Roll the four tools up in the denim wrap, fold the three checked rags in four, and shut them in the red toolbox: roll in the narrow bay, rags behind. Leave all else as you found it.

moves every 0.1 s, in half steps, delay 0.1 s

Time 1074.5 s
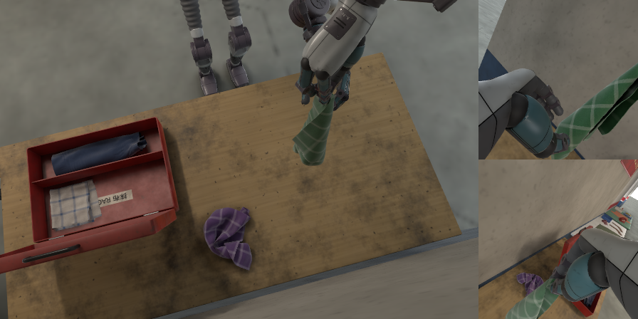C573 R539649332503599485421493439000t522552654i530565656m506560653e473641421 L548713356463538415408501540035t522470653i530414654m506414654e620722492

R529500508 L501504481489482505500
R526500508 L501504481489484505500e479518471
R522500508 L500504483491486503500
R514500507e557510544 L500500490493490503500
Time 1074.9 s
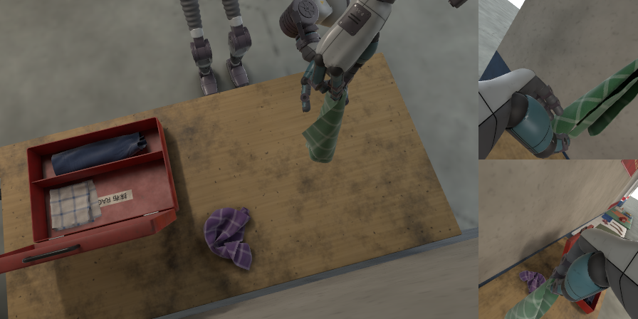C573 R545649334504599485421494439000t522552654i530565656m506560653e484642429 L548713352472530409404500529035t522470653i530414654m506414654e615727486

R510498507e539506532 L499500494496492502500
Re519504515 L499500497
hold
hold
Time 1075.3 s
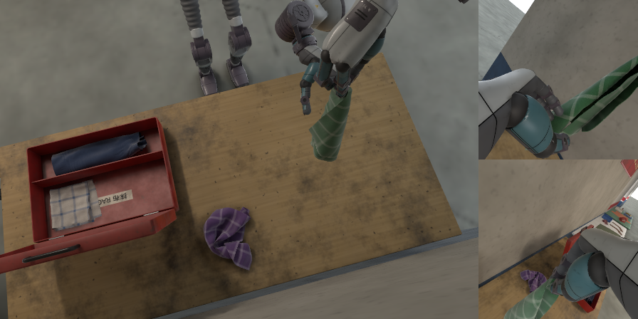C573 R547649335503599484421493439000t522552654i530565656m506560653e493644435 L548713350476528407403500525035t522470653i530414654m506414654e613728483

hold
hold
hold
hold
